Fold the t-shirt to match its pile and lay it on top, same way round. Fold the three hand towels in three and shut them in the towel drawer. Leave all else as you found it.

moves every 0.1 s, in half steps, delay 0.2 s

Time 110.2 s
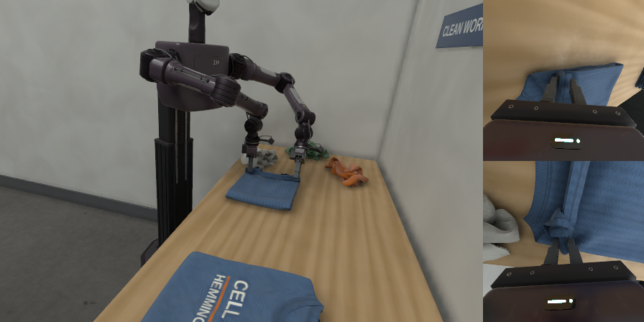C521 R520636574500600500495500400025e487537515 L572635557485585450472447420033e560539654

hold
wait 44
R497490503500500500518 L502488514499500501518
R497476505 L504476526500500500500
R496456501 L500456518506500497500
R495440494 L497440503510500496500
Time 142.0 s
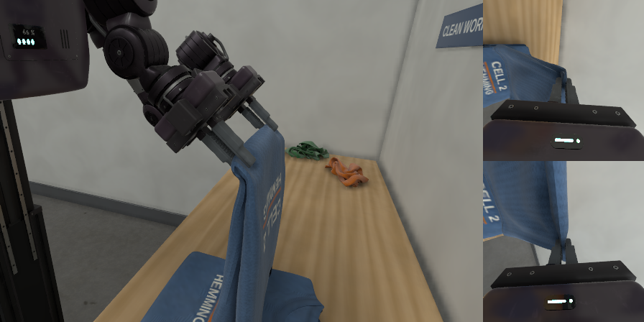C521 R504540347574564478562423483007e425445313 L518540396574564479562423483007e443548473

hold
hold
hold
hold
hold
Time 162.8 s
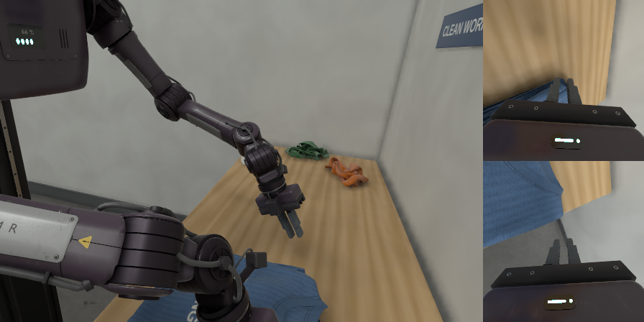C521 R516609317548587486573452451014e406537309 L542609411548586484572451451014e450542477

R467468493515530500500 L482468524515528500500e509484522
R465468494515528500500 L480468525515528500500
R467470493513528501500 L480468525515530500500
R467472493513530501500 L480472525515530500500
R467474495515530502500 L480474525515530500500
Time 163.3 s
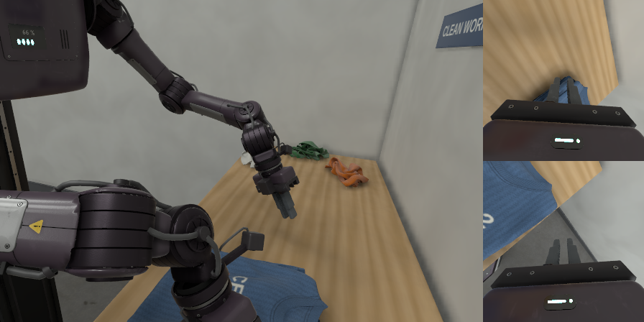C521 R507600315544588486555461427014e398540309 L537600417545588484555459427014e451538485

R467476493515530502500 L480474525515528500500
R465478494515530500500 L478476525513528501500
R465478495513528501500 L476478526515530500500
R465478495513528501500 L476480526515530500500
R465482495515530500500 L476482526515528500500
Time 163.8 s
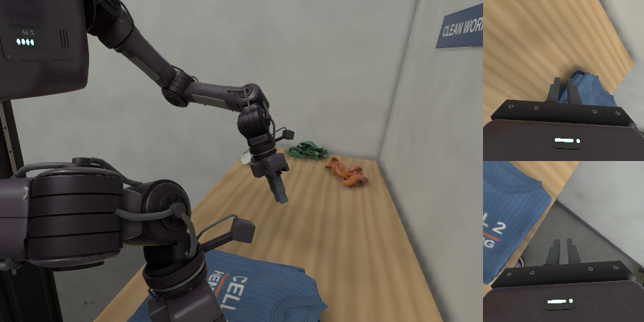C521 R499593313540591486531472409014e393545313 L532593424540590484531470410014e452534492

R463484496515530500500 L474484526515528500500
R463484496515528500500 L474486526514530498500
R465486495513528501500 L474486526514530498500
R466488497513530501500e520522575 L472488527515528500500
R466490497515530500500e526526619 L472490527515528500500
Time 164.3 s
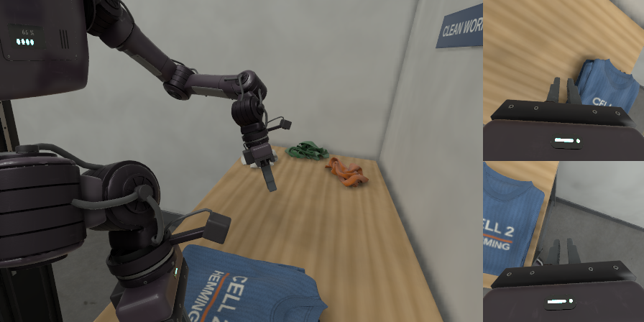C521 R489588311537592488505486401014e391551323 L526588431537592486503483401014e451529499

R465494500513528502500e524516618 L474494526513528501500
R466496499511524503500e516506585 L476496524513526501500
R472496498509520502500 L478498519510520499500
R479498498506514500500 L482498511506514500500
R489498497504508499500 L489498505
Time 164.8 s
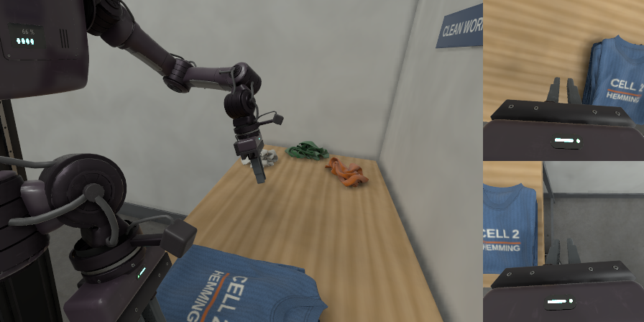C521 R480586310533594491478498402014e395556349 L519586438533594488477496403014e450525505

L496498499502502499500
R498498499
hold
hold
B500503500
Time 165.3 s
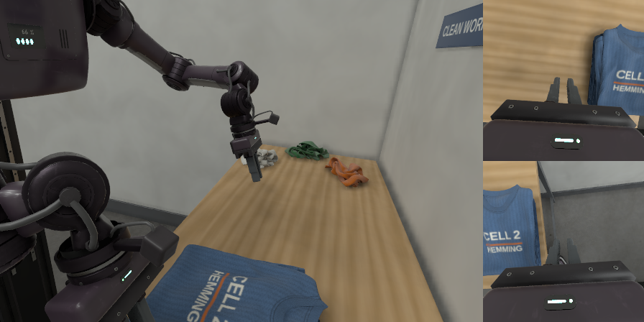C521 R477586310533594491471501404014e396556354 L517586440533594489470499405014e449524507

B500507500
B500513500
B500518500
B500523500
B500528500
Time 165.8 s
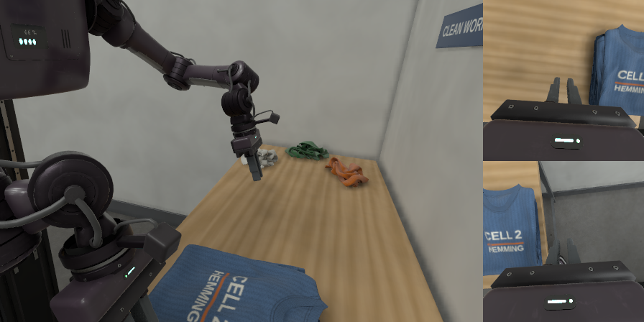C521 R478586312533594492471502404014e396556357 L517586442533594489470500405014e450524509

B500533499
B500537499
B500540499
B500544499
B500548500
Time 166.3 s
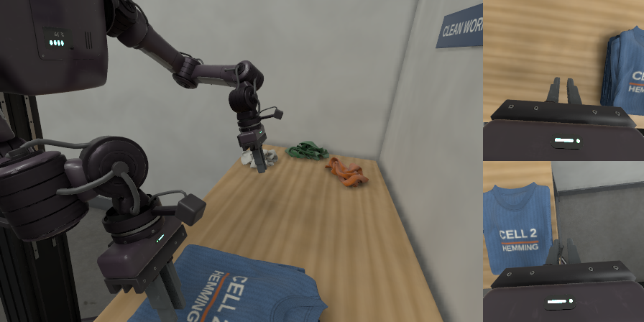C521 R482586328533594492471502404014e401556373 L522586458533594489470499405014e455524525

B500551500
B500554499
B501557499
B501559499
B500561499
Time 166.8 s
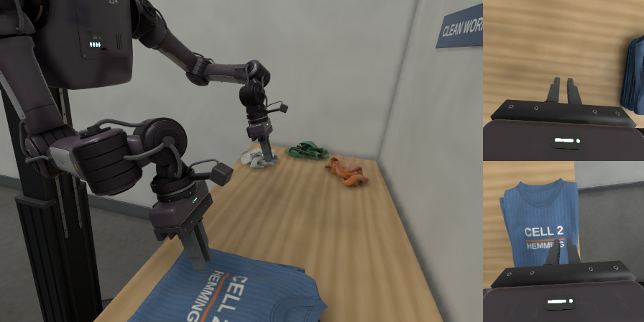C521 R490586354533594491471501404014e408556399 L530586484533594489470499405014e462524551

B500562499
B500563499
B500563499
B500563499
B500562499
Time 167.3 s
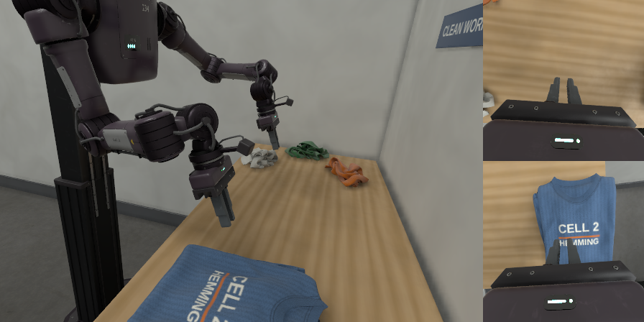C521 R499586386533594491470501404014e418556431 L540586516533594489469499405014e472524583

B500561499
B500561499
B500559499
B500556499
B501554500
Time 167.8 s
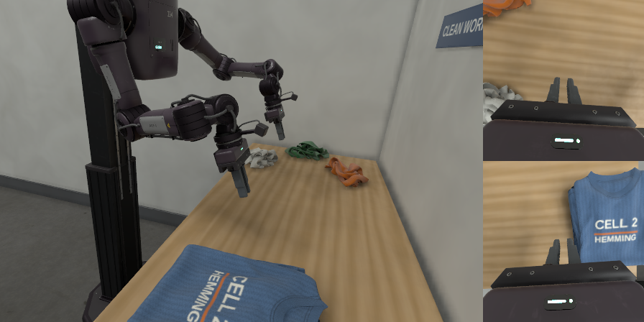C521 R509586419533594491470501405014e427556464 L550586549533594489469499405014e483524616

B501551500
B500548499
B500544499
B500540499
B500537500
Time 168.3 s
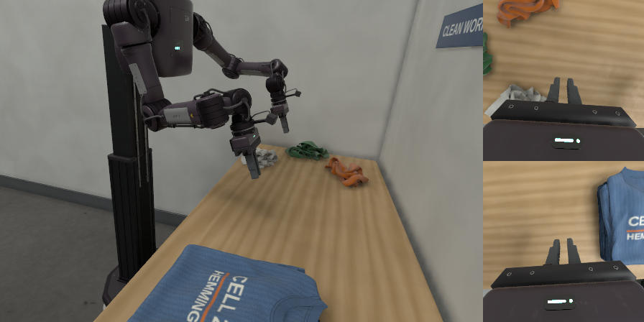C521 R517586447533594491470501405014e436556492 L558586577533594489469499405014e492524644

B500532500
B500527500
B500522499
B500518499
B500512500
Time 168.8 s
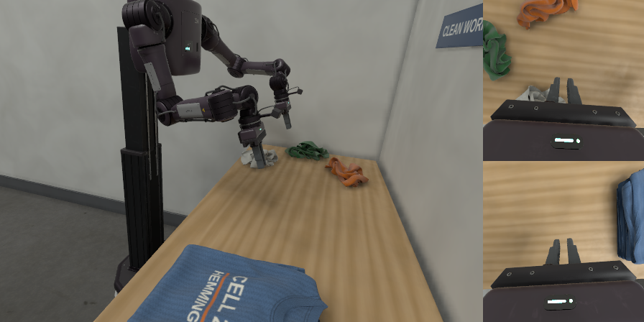C521 R523586466533594491470501405014e441556511 L564586595533594488469499405014e497524663

B500507500
hold
hold
hold
hold
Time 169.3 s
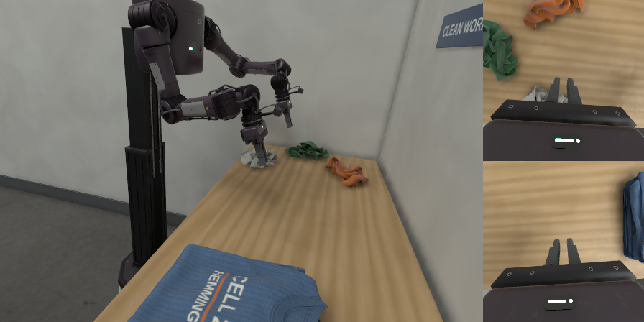C521 R524586471533594491469501405014e443556517 L566586600533594488469499405014e499524668

hold
hold
E513500
E538500
E568500
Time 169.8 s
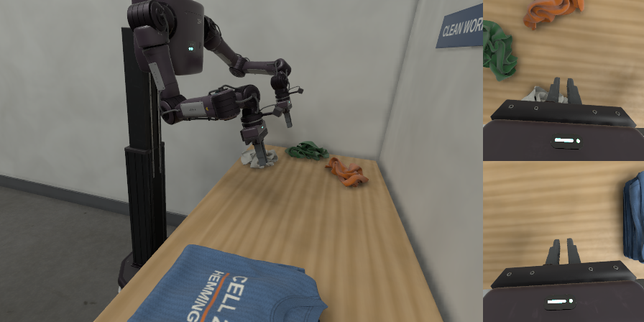C521 R524586471533594491469501405014e443556516 L566586600533594489469499405014e499524668

E586500
E582500
E558500
hold
hold
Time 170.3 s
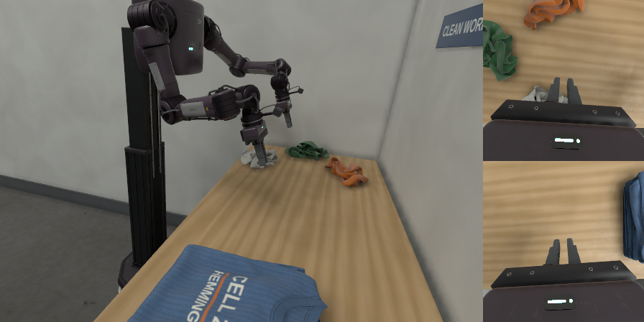C521 R524586471533594491469501405014e443556517 L566586600533594489469499405014e499524668

hold
hold
hold
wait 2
Re493502495
Re482506500
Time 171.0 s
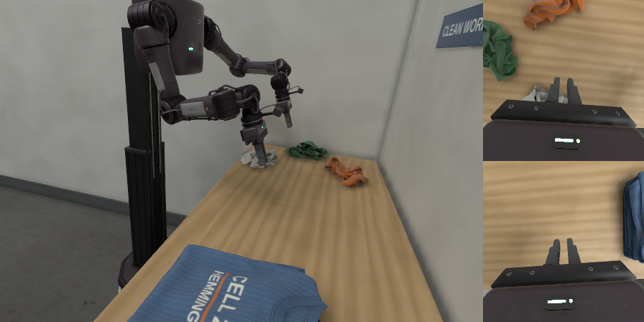C521 R524586471533594491469501405014e443556517 L566586600533594489469499405014e499524668

Re476506501
Re476506501
Re476506499
Re478504499
Re480504499
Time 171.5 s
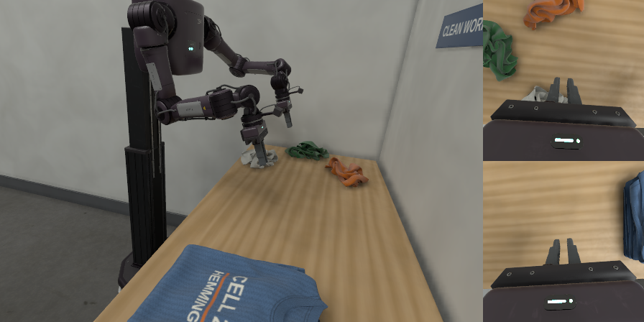C521 R524586471532594491469501405014e438557518 L566586600533594489469499405014e499524668

Re482504498
Re482502498
hold
Re487502494
hold
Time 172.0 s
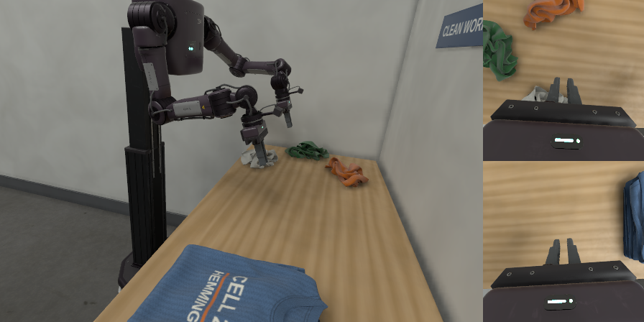C521 R524586471533594491470502405014e433558519 L566586600533594489469499405014e499524668

Re491502493
R497500504500498500532 L496498497502504500536
R496502514498492502500 L497500495504514501500
R495500522497486504500 L495500493506522499500
R494502527497482506500 L493502491508528499500
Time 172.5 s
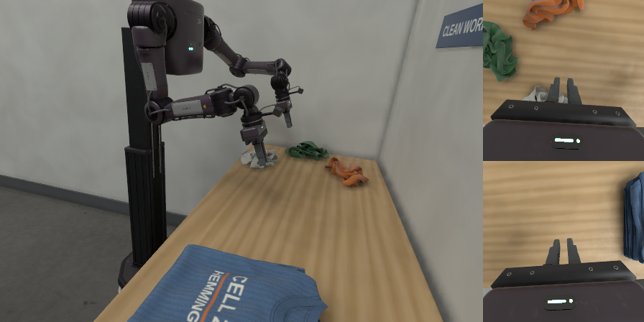C521 R524586472532594491471501404014e430558519 L565586600532594489466500406014e499524668

R495504534495480505500 L493502489510532501500
R495504534495480505500 L493502489510534501500
R494504531495480505500 L493502491510534499500
R494504531495480503500 L493504491510532499500
R493502533497480504500 L493502489510532499500e519486491
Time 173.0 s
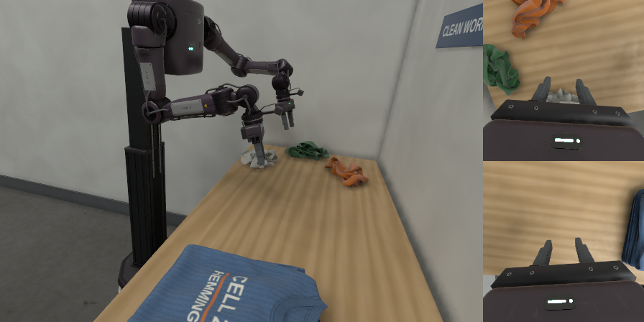C521 R523587480529595493489496401046e427558519 L565587598528595488440507420050e501523666

R493502533497480506500 L493502489510534501500e521480493
R495504534497480506500 L493502491510534501500e519484491
R496506532495480505500 L493502491510532499500e519484491
R496504532495478505500e495502489 L493502491510532499500e520486489
R494502531497478506500e495500491 L493502491510534501500
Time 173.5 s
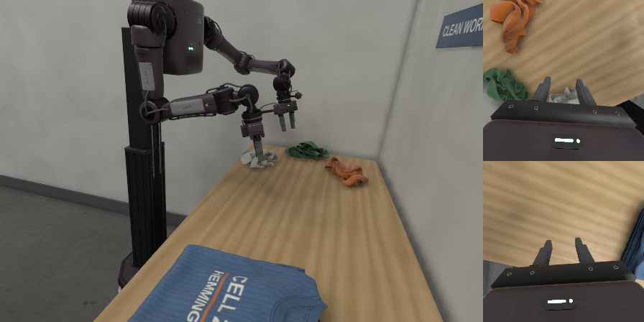C521 R522589490526597494508492401046e425558519 L563589595524596488418513444050e506520665

R493502533497480506500 L493502491510534501500
R493504533495480505500 L493502491510532499500e518486486
R494504531495480505500 L493502489510532499500e520482487
R496504532497480506500e502500488 L495502491510534499500e518486484
R496504532497480506500 L493502491510534501500e518484484
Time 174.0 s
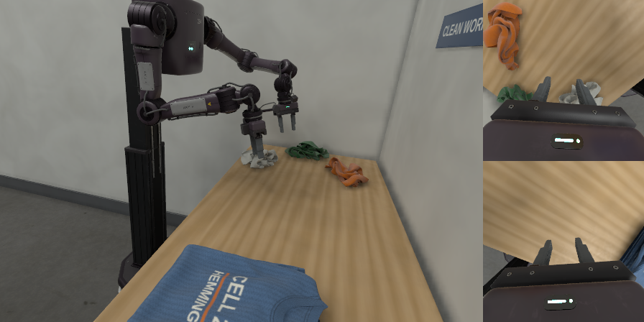C521 R521590499521598495529489405046e423559517 L562590593520598491405517474050e510516662

R494504531495480505500 L493502491510532501500e519486482
R494502531495478503500 L493502491510532499500e516488484
R494502531497478504500e505500493 L493502491508534499500e518482484
R495502534499480504500 L493502491508534501500e516482486
R496504532499480504500 L493502491506534503500
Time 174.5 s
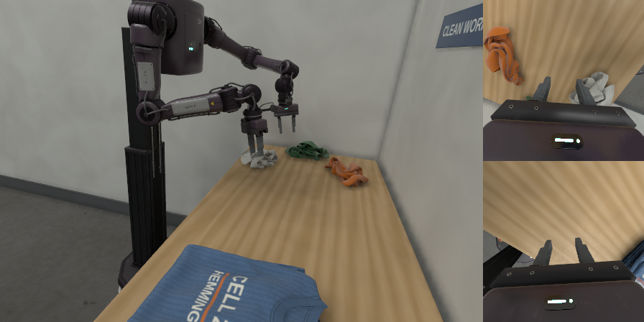C521 R520591508517598495548487413046e423559514 L561591590517598494402517508050e514512659

R496502532499480504500 L493502489504534503500
R495502534499480504500 L495502489504534503500
R495502534499480504500 L493502491504534503500
R494504531499480504500 L493502491504534501500
R494504531499480504500 L493502491504534501500
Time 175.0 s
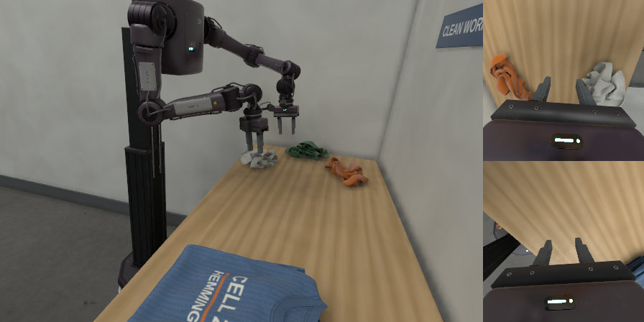C521 R520592518514599497564488424046e424559515 L560592588512599494410514540050e517510656

R494504531499480504500 L493502491504534503500
R496502532499480504500 L493502491504534503500
R494502531501480506500 L493502489506534503500
R494502531501480506500 L493502489506534503500e513490480
R496504532499480504500 L493502491504534501500e514482484
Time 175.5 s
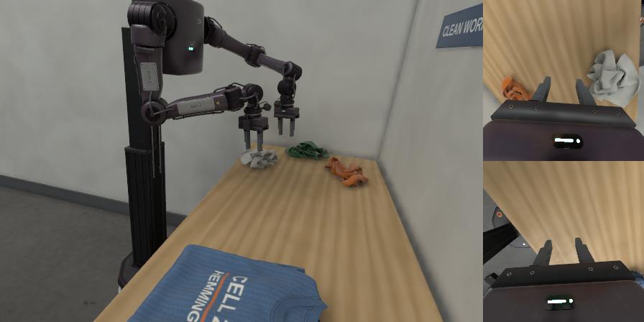C521 R519593527510599498578491438046e425559517 L559593586508599494428510568050e518509653

R496504532500478502500 L493502491504534501500e512482484
R494502531499478504500 L493502491504534503500
R494502531499480504500 L493502491504534503500
R494502529499480504500 L493502491504534503500
R494504529499480504500 L493502491504534503500
